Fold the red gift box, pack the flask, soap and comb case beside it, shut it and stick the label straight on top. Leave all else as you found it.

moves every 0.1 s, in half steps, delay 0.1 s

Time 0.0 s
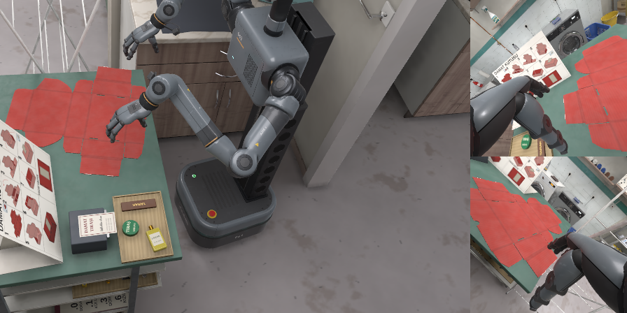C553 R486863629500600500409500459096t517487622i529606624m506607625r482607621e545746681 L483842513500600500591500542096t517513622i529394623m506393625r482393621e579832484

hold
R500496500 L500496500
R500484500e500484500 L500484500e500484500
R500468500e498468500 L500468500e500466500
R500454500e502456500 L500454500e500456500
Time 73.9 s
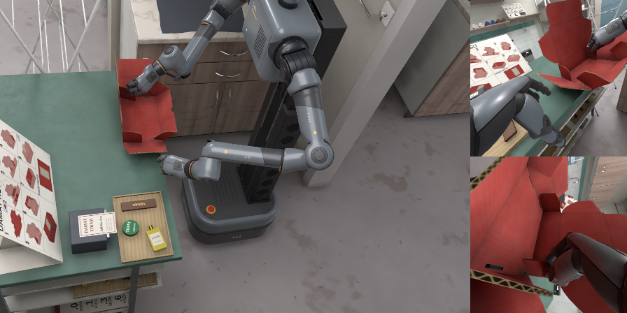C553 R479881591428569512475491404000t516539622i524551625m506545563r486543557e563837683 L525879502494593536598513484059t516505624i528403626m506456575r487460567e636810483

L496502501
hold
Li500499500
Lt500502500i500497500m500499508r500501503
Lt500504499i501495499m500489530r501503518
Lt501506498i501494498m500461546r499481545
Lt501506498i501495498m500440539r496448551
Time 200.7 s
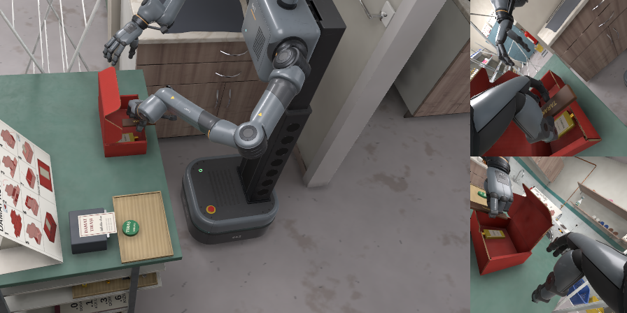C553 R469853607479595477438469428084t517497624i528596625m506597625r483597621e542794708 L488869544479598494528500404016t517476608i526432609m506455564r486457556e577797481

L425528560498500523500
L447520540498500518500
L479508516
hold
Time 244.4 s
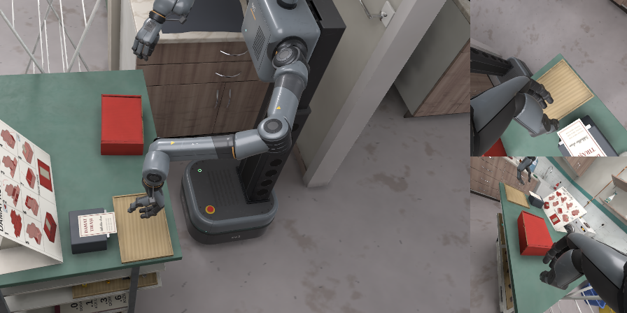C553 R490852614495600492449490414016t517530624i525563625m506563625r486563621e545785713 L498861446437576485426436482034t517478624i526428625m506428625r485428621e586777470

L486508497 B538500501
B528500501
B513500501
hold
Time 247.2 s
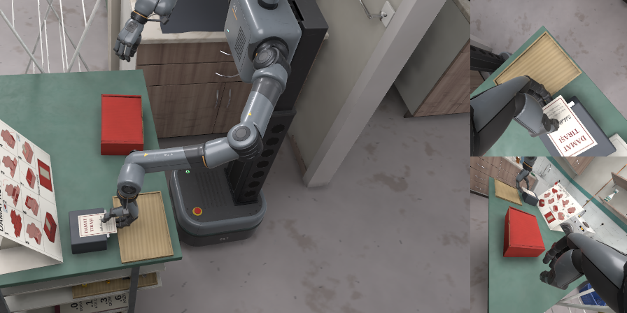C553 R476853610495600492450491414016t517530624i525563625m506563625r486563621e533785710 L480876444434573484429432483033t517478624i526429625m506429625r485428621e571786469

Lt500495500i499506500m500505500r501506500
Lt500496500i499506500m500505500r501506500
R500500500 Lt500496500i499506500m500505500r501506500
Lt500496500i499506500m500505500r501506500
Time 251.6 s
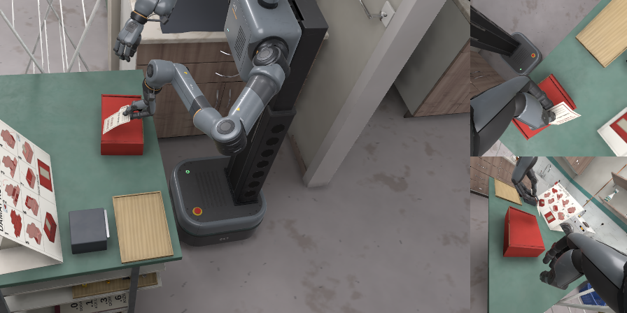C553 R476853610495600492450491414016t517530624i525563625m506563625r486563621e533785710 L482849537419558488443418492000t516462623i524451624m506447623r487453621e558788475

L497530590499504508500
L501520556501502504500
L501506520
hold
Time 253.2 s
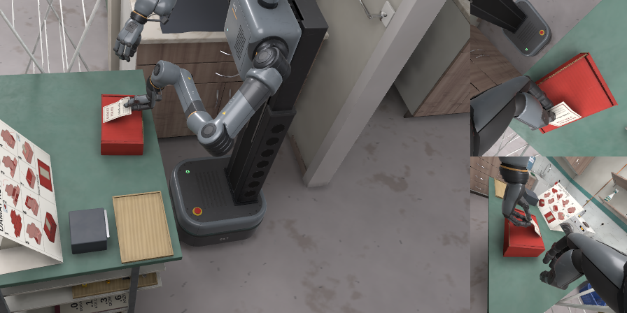C553 R475853610495600492450491414016t517530624i525563625m506563625r486563621e533785710 L482866558413548489455414477000t516462623i524451624m506447623r487453621e554806485

L516518502502502490500
L510510502502500494500
L504504501501500496500
hold
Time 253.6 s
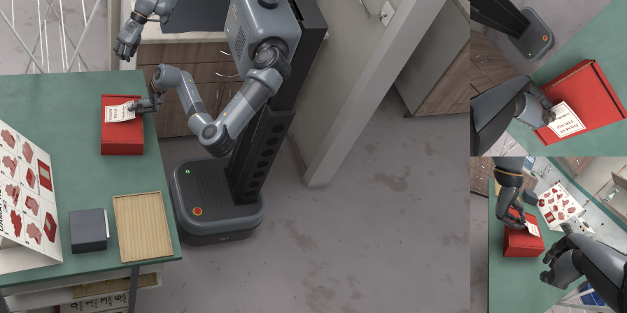C553 R475853610495600492450491414016t517530624i525563625m506563625r486563621e533785710 L484870558416553491450417476000t517462623i524451624m506448623r487453621e554806485

hold
hold
hold
R495506456502486501500
R488512410504472501500
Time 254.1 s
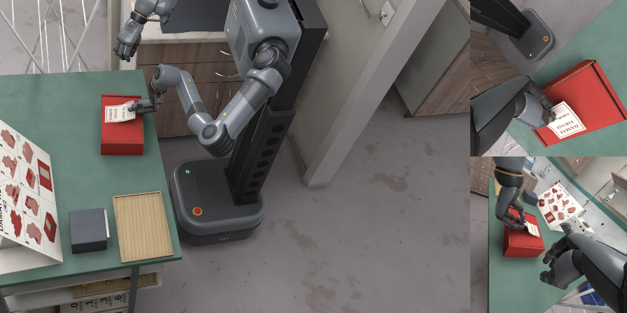C553 R476853610495600492450491414016t517530624i525563625m506563625r486563621e533785710 L484870558416554491449417476000t517462623i524451624m506448623r487453621e554806485

R485514390506466502500
R487514391506466502500
R489512391506466502500
R490514394506466502500
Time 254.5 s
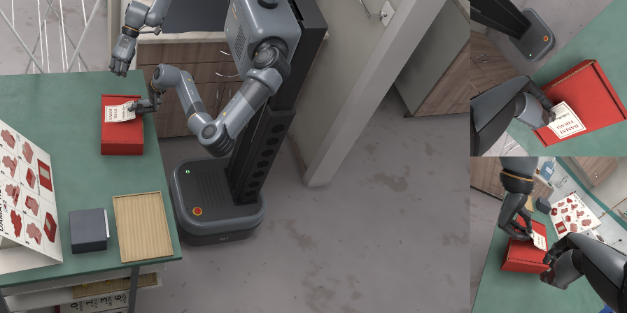C553 R472856586496600495474495404016t517530624i525563625m506563625r486563621e514800691 L484870558416554491449417476000t517462623i524451624m506448623r487453621e554806485

R491520397504468501500
R490528400503468503500
R490536411503470503500
R492544429503474503500
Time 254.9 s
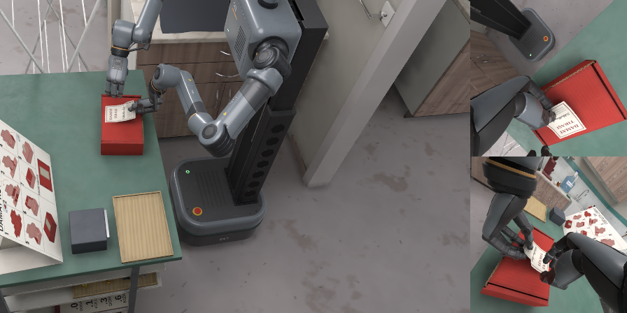C553 R470860567496600498495498400016t517530624i525563625m506563625r486563621e505804674 L484870558416554491449417476000t517462623i524451624m506448623r487453621e554806485

R496546458501486503500
R500542483499496502500
R500526500
hold
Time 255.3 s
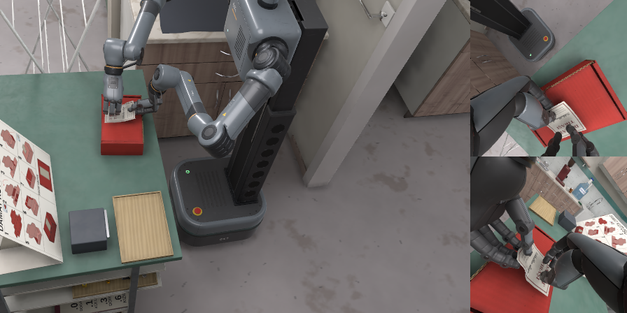C553 R469870556495600499508500400016t517530624i525563625m506563625r486563621e502807662 L484870558416554491449417476000t517462623i524451624m506448623r487453621e554806485

R499500502
hold
L501500498
hold
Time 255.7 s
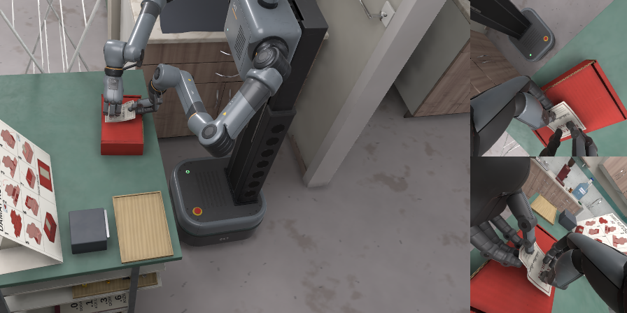C553 R469871557494600499508499400016t517530624i525563625m506563625r486563621e502808662 L484870558416554491449417476000t517462623i524451624m506448623r487453621e554806485

R498504499
R494512500
R494518500
R496518499
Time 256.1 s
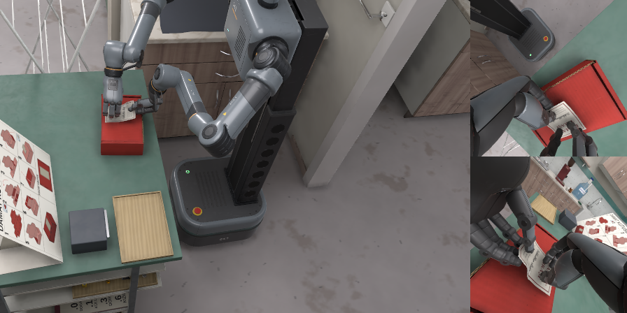C553 R469872557494600499508499400016t517530624i525563625m506563625r486563621e502808661 L484870558416554491449417476000t517462623i524451624m506448623r487453621e554806485

R498514499
R499518502
R499522502
R499526502
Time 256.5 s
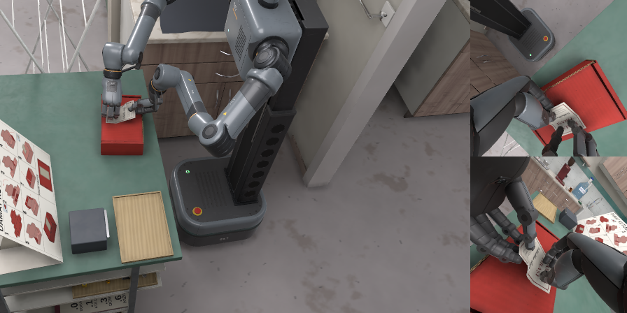C553 R468874556494600499508499400016t517531624i525563625m506563625r486563621e502809660 L485870558416554491450417476000t517462623i524451624m506448623r487453621e554806485

R499528502 L500500500500500500500
Ri500501500 Lt502490497m500504498
R499530502
hold
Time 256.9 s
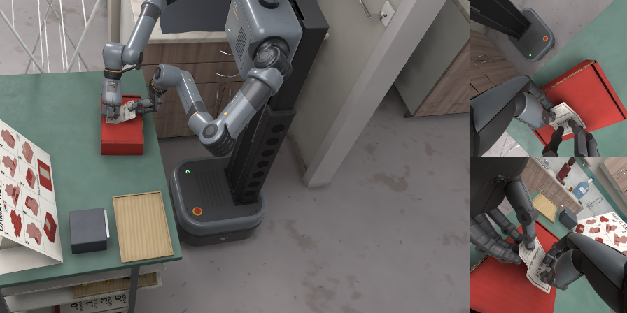C553 R468874556494600499507499400016t517530623i525562624m506563625r486563621e502809660 L485870558416553491450417477000t517463623i524451624m506448623r487453621e554806485

hold
hold
L496502499
hold
hold
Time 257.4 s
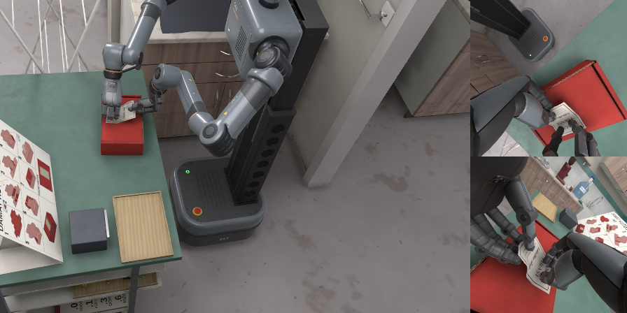C553 R468874556494600499507500400016t517530623i525563624m506563625r486563621e502809660 L485870558416553491450417477000t517463623i524451624m506448623r487453621e554806485

hold
Rt499501500i500501501 L494502498
hold
hold
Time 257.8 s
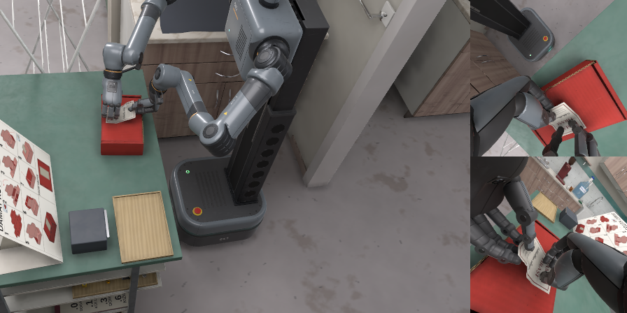C553 R468874556494600499507500400017t517530624i525562625m506563625r486563621e502809660 L485870558416553491450417477000t517463623i524451624m506448623r487453621e554806485

Rt499502500
Lt501493498i500505498m500503499
Ri500502500 L497500497t500498500i500501500m500501500
Rt499503500i500503500 L499500497t500501500i500499500m500499500r500499500
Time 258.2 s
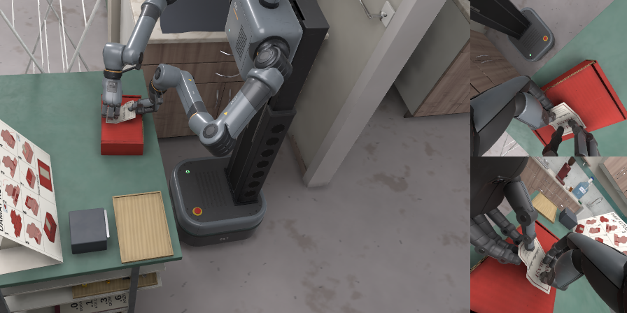C553 R468874556494600499507499400017t517529624i525562625m506563625r486563621e502809660 L485870558416553491450417477000t516463623i524451624m506447623r487453621e554806485

L498500499t500501500i500498500m500499500r500498500
Lt500502499i500495501m500498499r500497500
Lt501502500i500497500m500497500r500497500
Lt501506500i501488500m500493501r499493500
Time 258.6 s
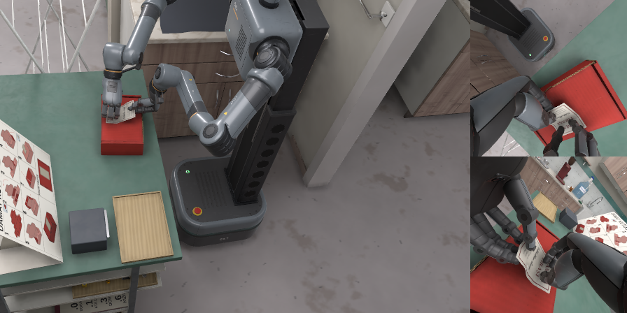C553 R468874556494600499507500400016t517530624i525563624m506563625r486563621e502809660 L485869558416553491450417477000t516465623i524451624m506446623r487450621e554806485

Rt500502500 Lt500507500i502483500m500492501r499487501
Ri500501501 Lt500504500i502482498r499490500
Li501486496m500497500r499492500
Li501494499m500498500r500496500
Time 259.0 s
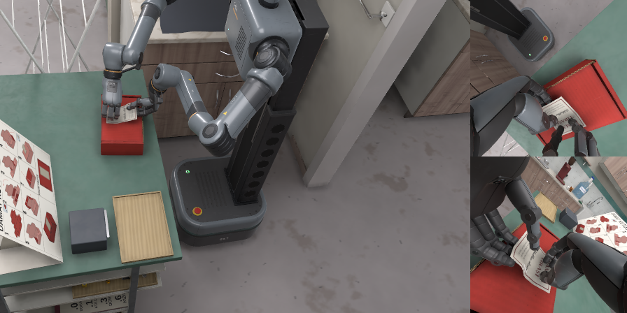C553 R468874556494600499508500400017t517530624i525564625m506563625r486563621e502809660 L484869558416553491450417477019t517471623i525434624m506437624r486439621e554806485

Li500502501
L499500497i499506502
Rt500503500
Ri500501500 L501500498501500498500m500501499
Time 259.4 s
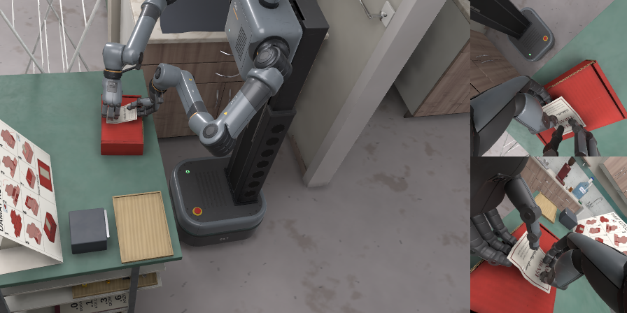C553 R468874556494600499508499400017t517530624i525563625m506563625r486563621e502809660 L485869558416553491450417477020t517471623i525435624m506434625r486436621e554806485

L506502500500500494500m500502499
L515502501502500488500
L523502502504500484500
Rt499503500 L529500502502502484500m500503498
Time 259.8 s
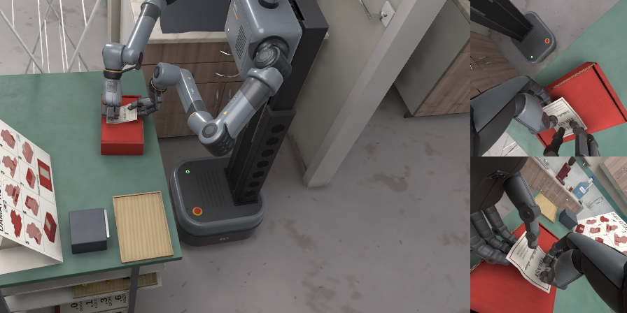C553 R468874556494600499508499400015t518532624i525564625m506563625r486563621e502809660 L486869558419558491445420475019t517471623i525436624m506435626r486436621e553805485

Rt498501500 L529498502502502484500
R498530506t497500500i500499500 L530498505504502482500
Rt497499500 L519496501504500484500m500499500
Rt497498500 L513498500501500485500
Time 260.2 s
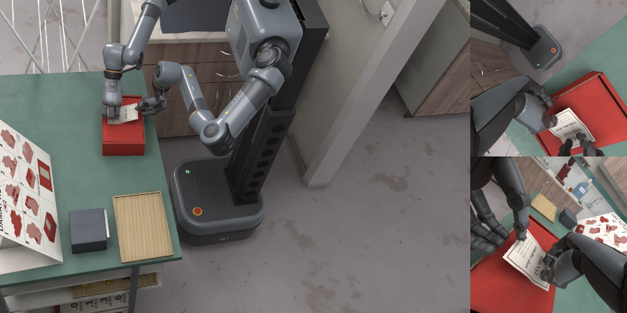C553 R468874556494600499508499400014t517533623i525563625m506563625r486563621e502809660 L493869559426567493437427474018t517471623i525436624m506437624r486436621e553803484

hold
R496532505t497498501 L496502499
Rt497498501
Rt497497501i500501500
